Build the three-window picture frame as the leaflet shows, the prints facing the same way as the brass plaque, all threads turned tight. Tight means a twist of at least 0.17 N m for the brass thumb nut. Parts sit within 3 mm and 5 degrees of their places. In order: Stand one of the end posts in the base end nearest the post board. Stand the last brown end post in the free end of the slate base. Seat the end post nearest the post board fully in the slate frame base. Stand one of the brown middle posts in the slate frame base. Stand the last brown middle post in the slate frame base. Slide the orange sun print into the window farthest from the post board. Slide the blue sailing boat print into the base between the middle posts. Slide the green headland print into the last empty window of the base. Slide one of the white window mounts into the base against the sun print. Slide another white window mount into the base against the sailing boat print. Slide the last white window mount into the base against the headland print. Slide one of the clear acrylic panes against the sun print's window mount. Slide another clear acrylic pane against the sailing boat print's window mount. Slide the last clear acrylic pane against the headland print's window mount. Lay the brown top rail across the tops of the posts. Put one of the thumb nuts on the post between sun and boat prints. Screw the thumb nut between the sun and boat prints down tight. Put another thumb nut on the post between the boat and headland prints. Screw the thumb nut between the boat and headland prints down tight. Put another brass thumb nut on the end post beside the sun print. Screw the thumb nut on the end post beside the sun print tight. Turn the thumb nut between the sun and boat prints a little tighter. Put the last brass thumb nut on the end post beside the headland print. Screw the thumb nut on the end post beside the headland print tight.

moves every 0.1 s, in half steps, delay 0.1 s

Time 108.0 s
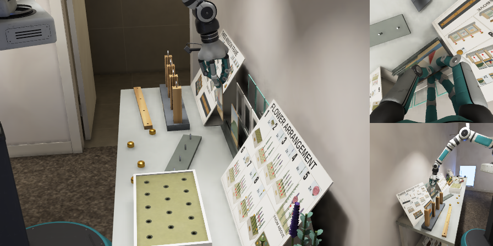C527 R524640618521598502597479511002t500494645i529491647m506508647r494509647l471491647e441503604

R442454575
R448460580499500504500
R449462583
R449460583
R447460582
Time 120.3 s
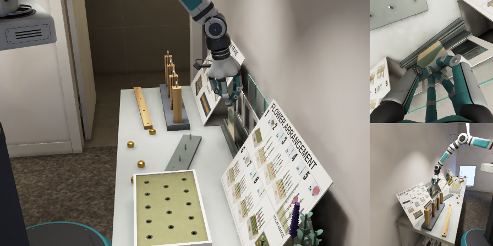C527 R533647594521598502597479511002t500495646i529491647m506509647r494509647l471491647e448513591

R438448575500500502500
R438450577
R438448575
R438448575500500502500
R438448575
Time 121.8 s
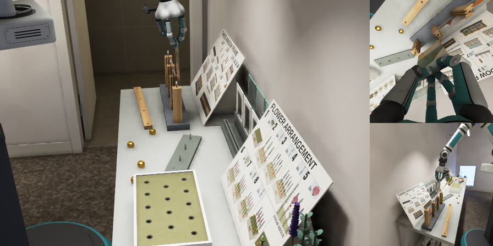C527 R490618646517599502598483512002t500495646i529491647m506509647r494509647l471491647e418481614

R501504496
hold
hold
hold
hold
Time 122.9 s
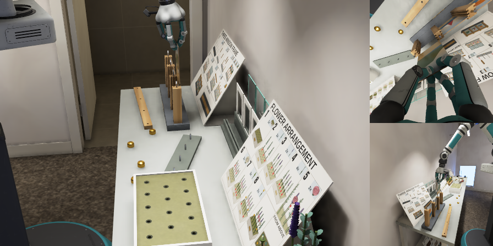C527 R490619646517599502598483512002t500495646i529491647m506509647r494509647l471491647e418481614

R498510498
R499512496
R498512498
R498510498
hold
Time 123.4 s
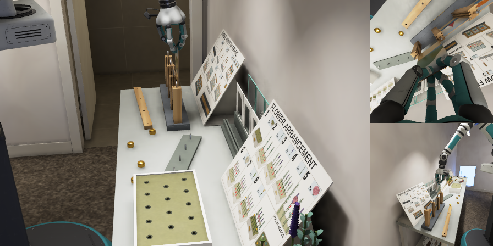C527 R490622646515599502598485512002t500495646i529491647m506509647r494509647l471491647e420483615

hold
hold
R498510498
R498524498
R498542498
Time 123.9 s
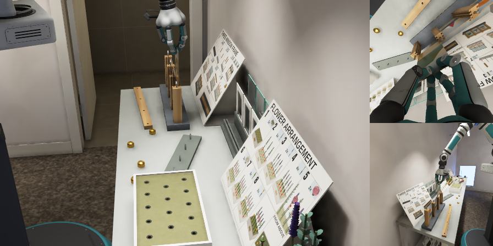C527 R490625646515599502598485512002t500495646i529491647m506509647r494509647l471491647e422485616

R500556498
R499566496
R499566496
R498566498
R498564498
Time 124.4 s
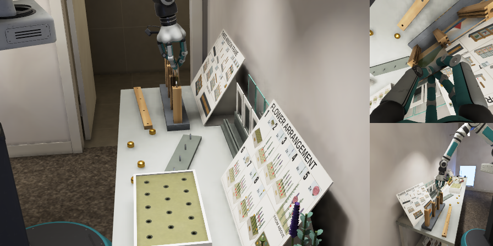C527 R490642646515599502598485512002t500495646i529491647m506509647r494509647l471491647e430495620

R498558498
R498548498
R498534498
R498520498
hold
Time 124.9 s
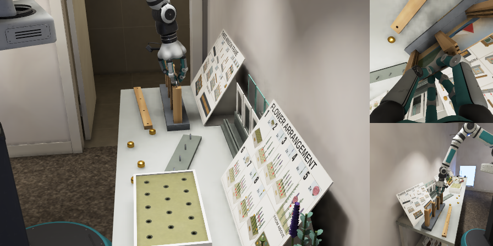C527 R490654646515599502598485512002t500495646i529491647m506509647r494509647l471491647e436503622

hold
hold
hold
Rt500492500i506498500m503504500r497504500l494498500
Rm503505500r497505500
Rt500492500m503505500r497505500
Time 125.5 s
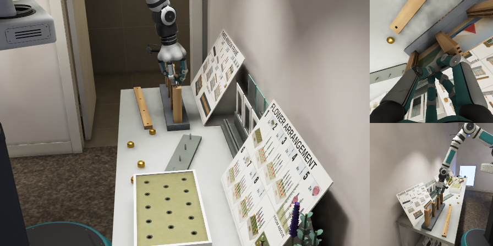C527 R490655646515599502598485512009t500490645i533489647m508511646r492511646l467489647e436503622

Rt500493500
Rt500497500m501500500r499500500
Rt500500501m500499500r500499500l498500500
hold
hold
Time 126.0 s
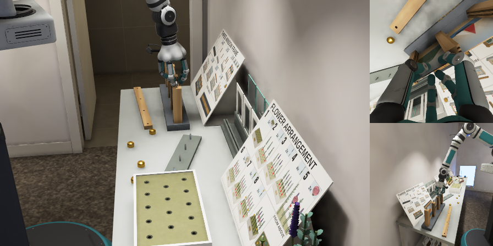C527 R490654646515599502598485512015t500485646i535489647m510513647r491513647l465489646e436503622

Rt500501500l497499501
hold
hold
R498486498
R501470496l498500501
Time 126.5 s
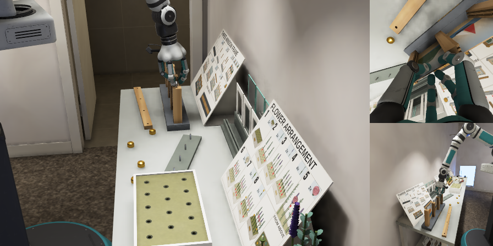C527 R490654646515599502598485512014t500486646i535489647m509513647r491513647l465488647e435503622

R512452492l500501500
R527444482t500499500l502501500
R556458467500500498500t500498500l502500499
R583480455
R596494448500500498500m500501500r500501500
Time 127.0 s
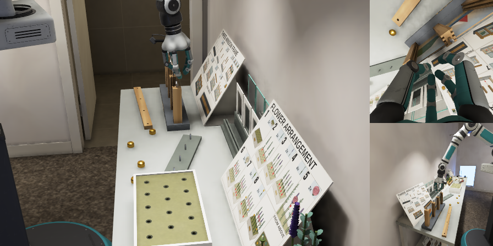C527 R501643640516599502598484512015t500484646i535489647m509512647r491513647l465489647e436499616

R598494448501500496500
R594496447
R594496447499502496500
R594498447499502496500
R594502449501500494500
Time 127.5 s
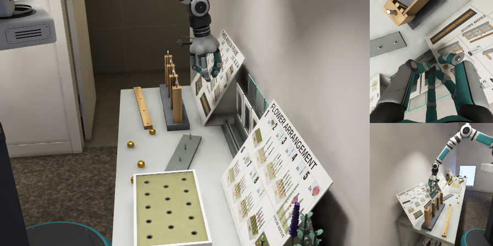C527 R526643628518598502598482511016t500484646i535489647m509513647r491513647l465488646e445510608

R589506452501500496500
R578508457
R554510469
R529512483499500496500
R511508494
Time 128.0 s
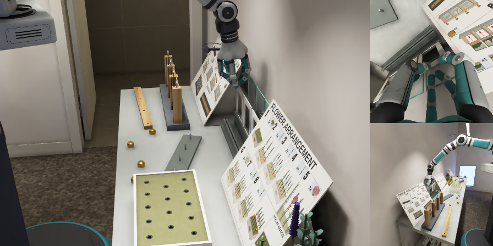C527 R546646617520598502597480511016t500484646i535489647m509513647r491513647l465488646e452524603

R502500498500500498500
R498498500
hold
hold
hold
R498498502
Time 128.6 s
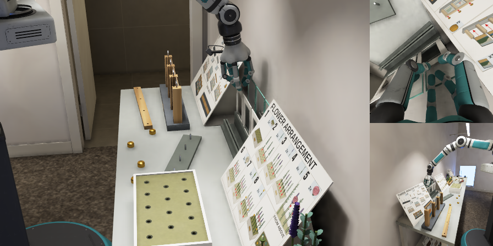C527 R547646617521598502597479511016t500484646i535489647m509513647r491513647l465488646e452525602

R496496501
hold
R498498500
hold
R498498500
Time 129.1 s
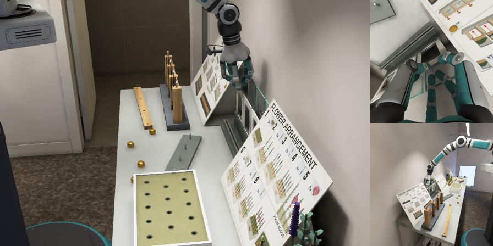C527 R546646618521598502597479511016t500484646i535489647m509513647r491513647l465488646e452525603

R498500500
R498508498
R498516498500502500500
R496522497
R498522500
R498518500
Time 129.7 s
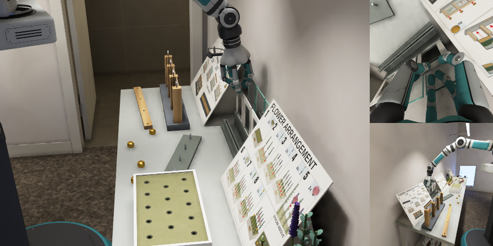C527 R546650617521598502597479510016t500484646i535489647m509513647r491513647l465488646e453528603

R498510500
R498502500
hold
hold
Rt500510499i494502500m496495499r503495499l506502500
hold
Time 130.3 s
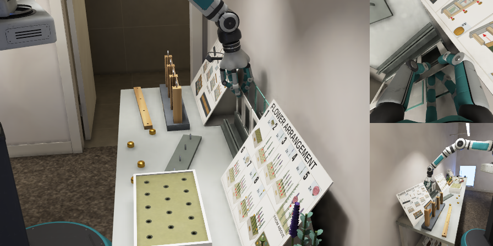C527 R546653617521598502597479510016t500484646i535489647m509513647r491513647l465488646e453530603

Rt500509498m496494499r504494499
Rm495493497r505494497
Rt500506497m495493496r505493496
Rt500508496m494492495r505493496
Rt500510495m493492494r507493495
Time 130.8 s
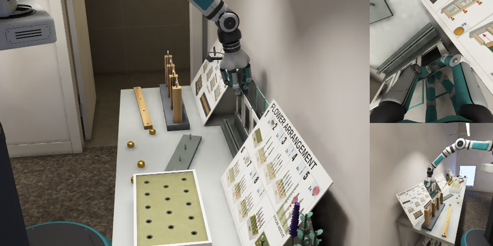C527 R546653617521598502597479510002t500494646i529491647m506508646r494508646l471490646e453530603

Rt500511495m492491493
Rt500512494r508492494
Rt500513493m491491493r509492493
Rt500513492
Rt500512491m492491493
hold
R498488498
R498478498
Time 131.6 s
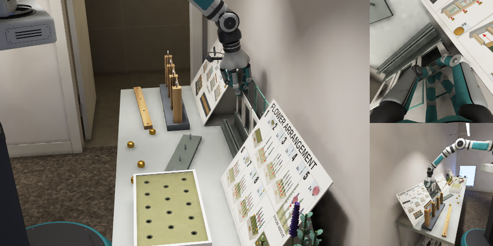C527 R546652617521598502597479510001t500495645i529491647m506509646r494509646l471490646e453529603

R496470499
R492466499
R476460498
R456454495
R430456494
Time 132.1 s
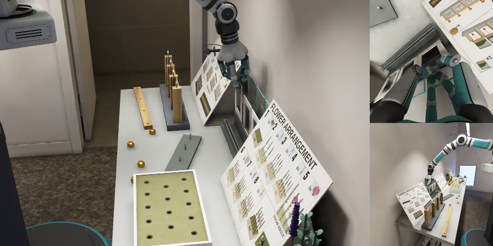C527 R542643617521598502597479510001t500495645i529491647m506508646r494509646l471490646e449518602

R411458497
R408460517500500502500
R416462540
R432466567
R445470584
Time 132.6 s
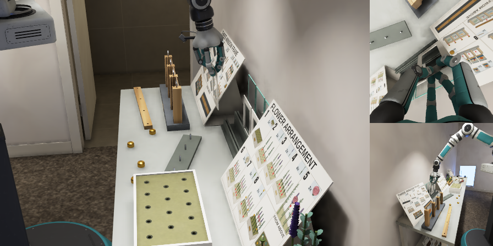C527 R519632627521598502597479511001t500495645i529491647m506508646r494509646l471490646e438498606

R452472591
R454472592499498504500
R454470592
R454470590
R454470590
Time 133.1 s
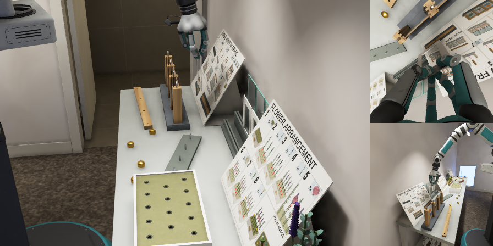C527 R508625649519598502597481511001t500495645i529491647m506508646r494509646l471490646e429492617

R454470590
R454470590
R456470590502500502500
R456470590
R454470590
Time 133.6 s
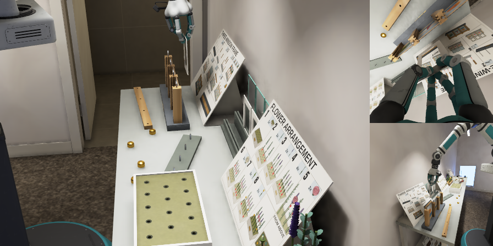C527 R495618674518598502598482511001t500495645i529491647m506508646r494509646l471490646e421490627

R454470590
R454470590
R454472590
R457478586
R464504569502500502500
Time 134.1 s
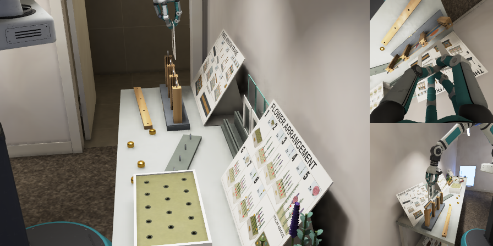C527 R482611701518598502598482511001t500495645i529491647m506508646r494509646l471490646e414491637

R474530546
R488538522
R497528506
R498514498
hold
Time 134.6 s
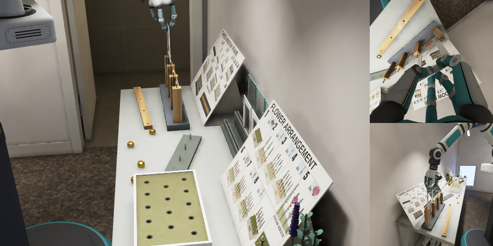C527 R480619706517598502598483511001t500495645i529491647m506508646r494509646l471490646e414496642

R499498496
hold
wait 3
R501496494
hold
hold
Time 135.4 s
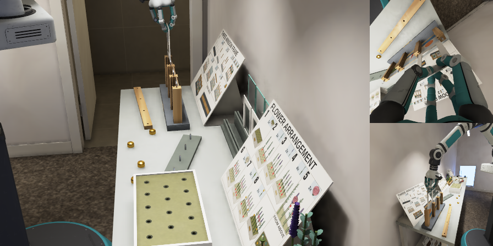C527 R480618705517598502598483511001t500495645i529491647m506508646r494509646l471490646e415496642

hold
R500504498
R500508498500500502500
R500512498
R500512498
R500514498
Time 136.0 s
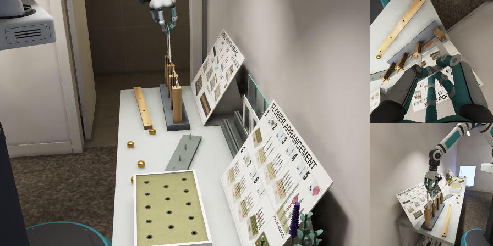C527 R480621705516599502598484511001t500495645i529491647m506508646r494509646l471490646e416498643

R500512498
R498508498
hold
hold
hold
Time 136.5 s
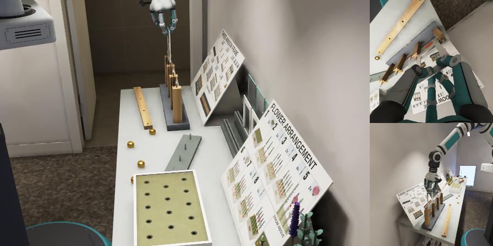C527 R480622706517599502598483511001t500495644i529491647m506509647r495509646l471490646e416499643

R499500494
R499496494
R499494494
R499490496
R499486496
R498486498
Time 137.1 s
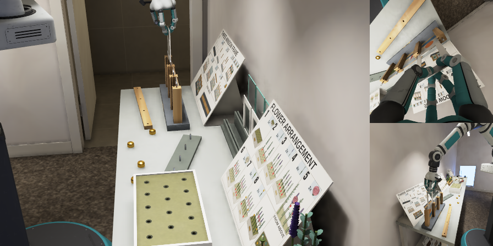C527 R481621705516599502598483511001t500495645i529491647m506509647r494509646l471490646e416498643

R498488498
R498490498
R499492496
hold
hold
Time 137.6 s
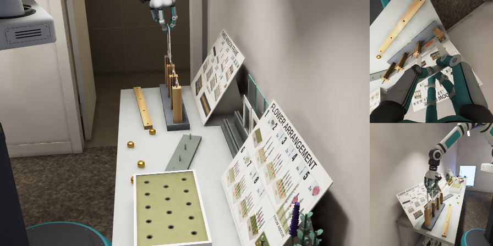C527 R480619705516599502598483511001t500495645i529491647m506509647r494509646l471490646e415497642

hold
R500502498504500501500
R500506498506500501500
R498510498506500501500
R498512498
R499514496502500500500
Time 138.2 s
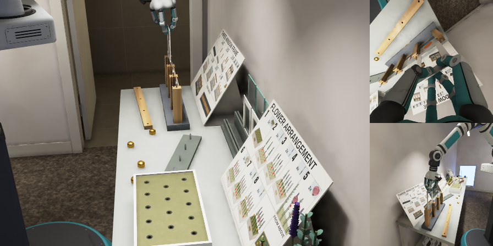C527 R480622706516599505598484511001t500495645i529491647m506509647r494509646l471490646e416497642

R499512496
hold
R498500498
hold
hold
R500506498
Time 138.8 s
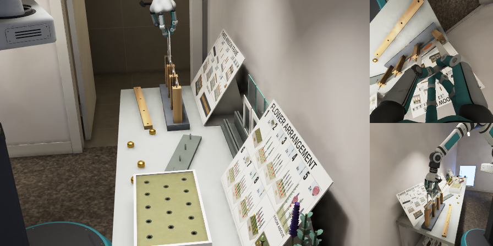C527 R480623706516599506598484511001t500495645i529491647m506509647r494509646l471490646e416498642

R498518498
R499538496
R498552498
R498560498
R498560498
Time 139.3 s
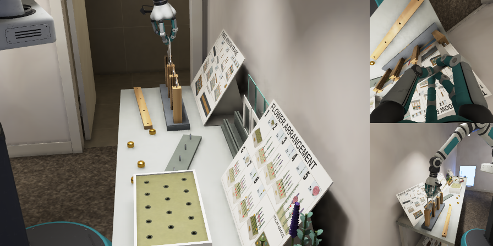C527 R480636706515599506598484510001t500495645i529491647m506509647r494509646l471490646e419505645

R498560498
R499558496
R499552496
R500542498
R498528498
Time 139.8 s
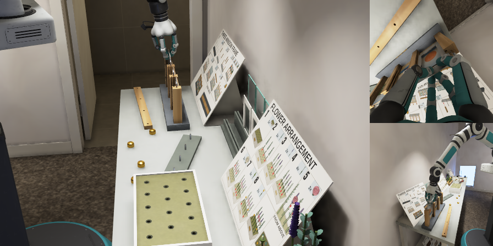C527 R480650706516599506598484511001t500495645i529491647m506509647r494509646l471490646e423515649

R498516498
hold
hold
hold
R499498496t500492500i506498500m503505500r497505500l494498500
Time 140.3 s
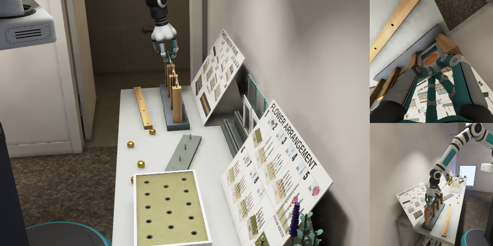C527 R480652706516599506598484511002t500495645i529491647m506509647r494509646l471490646e423516650

hold
Rt500492500m503505500r497505500
Rt500490502m502502501r498502501
Rt500495502
Rt500498502r500499500
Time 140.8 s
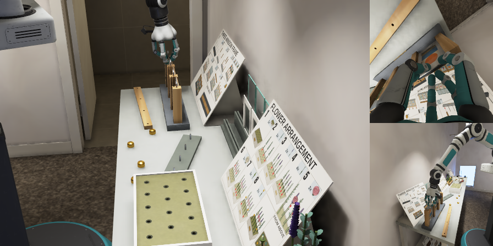C527 R480652706516599506598484511018t500482646i535489647m510514647r491514647l465488646e423516650

Rt500501501m500499500r500499500
hold
Rt500501500
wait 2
R498484498
R501468496
R507448483
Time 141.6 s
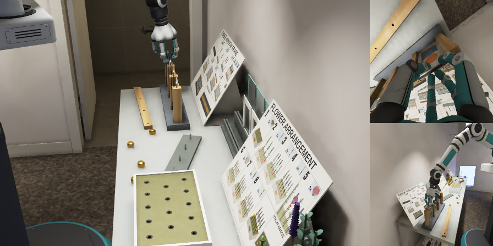C527 R480650706516599506598484511016t500484647i535489647m510513647r491513647l465488646e422514649

R516438464
R535446439500500498500
R549468415
R555486404498500500500
R555494404
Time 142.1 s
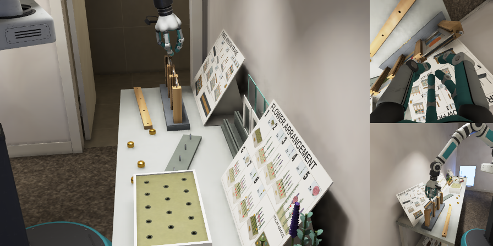C527 R489639691517598506598483511016t500484647i535489647m510513647r491513647l465488646e426504638

R553498404498500498500
R553500402
R555502402
R555504404
R555504404498500498500
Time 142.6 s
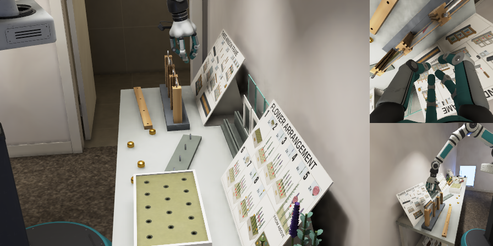C527 R504639666517598505598482511016t500484647i535489647m510513647r491513647l465488646e434503626

R555502404
R555502404
R555502402
R553504402
R553504404498500498500
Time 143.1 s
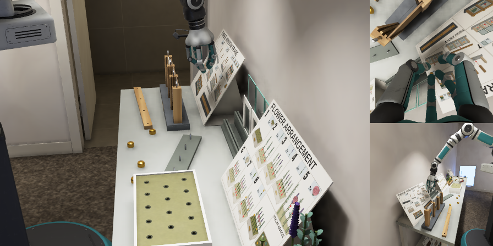C527 R520641641518598505598482511016t500484647i535489647m510513647r491513647l465488646e441506613

R553504404
R555502404
R555502404498500498500
R553504406
R553506406
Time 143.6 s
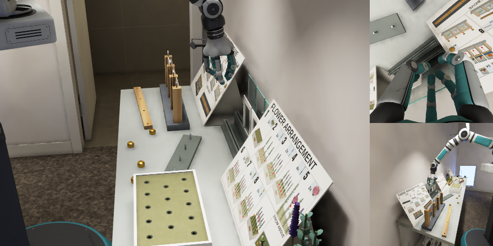C527 R536642613519598504597481512016t500484647i535489647m510513647r491513647l465488646e448513600

R553508406498502498500
R550510411
R544512422498500498500
R530516446
R516514468
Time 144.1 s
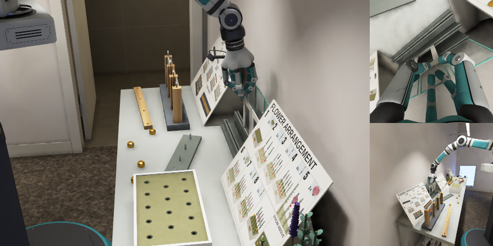C527 R548645592520598503597480511016t500484647i535489647m510513647r491513647l465488646e453525589

R504508487
hold
R498498502
hold
hold
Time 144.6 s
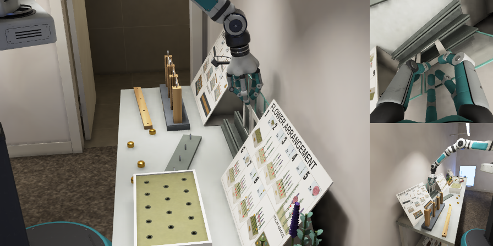C527 R550647590520598503597479511016t500484647i535489647m510513647r491513647l465488646e453527588

R494508499
R492518501
R494524501
R498522500
R498512500
